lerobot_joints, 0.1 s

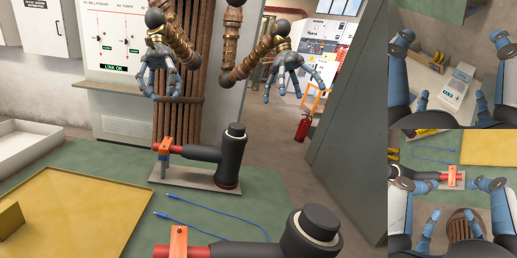R joints -94 39 106 139 -20 -97 120, 552 -168 298, 50 8 -86, -76 -43 -48, 90, tips 0 -54 179, 55 0 179, 0 55 179, -55 0 179. L joints 2 0 13 138 0 -107 20, 561 370 322, 50 13 -85, -68 -54 -49, 195, tips 0 110 179, 110 0 179, 0 -110 179, -110 0 179. Torso joints 611. Camera 1261 -216 497, -88 23 -43, 20 97 10
{"right_j1.pos": -93.8, "right_j2.pos": 38.5, "right_j3.pos": 106.0, "right_j4.pos": 139.0, "right_j5.pos": -20.2, "right_j6.pos": -96.9, "right_j7.pos": 120.2, "right_grip.pos": 46, "right_thumb_x.pos": 0.0, "right_thumb_y.pos": -54.4, "right_thumb_z.pos": 178.9, "right_index_x.pos": 54.9, "right_index_y.pos": -0.1, "right_index_z.pos": 178.8, "right_middle_x.pos": -0.2, "right_middle_y.pos": 55.0, "right_middle_z.pos": 179.0, "right_ring_x.pos": -54.8, "right_ring_y.pos": -0.1, "right_ring_z.pos": 179.0, "left_j1.pos": 2.1, "left_j2.pos": 0.3, "left_j3.pos": 13.0, "left_j4.pos": 138.4, "left_j5.pos": 0.1, "left_j6.pos": -107.1, "left_j7.pos": 20.4, "left_grip.pos": 100, "left_thumb_x.pos": 0.0, "left_thumb_y.pos": 109.8, "left_thumb_z.pos": 178.8, "left_index_x.pos": 109.8, "left_index_y.pos": 0.0, "left_index_z.pos": 178.8, "left_middle_x.pos": 0.0, "left_middle_y.pos": -109.8, "left_middle_z.pos": 178.8, "left_ring_x.pos": -109.8, "left_ring_y.pos": 0.0, "left_ring_z.pos": 178.8, "t1.pos": 610.8}

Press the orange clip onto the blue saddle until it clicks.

{"done": true}
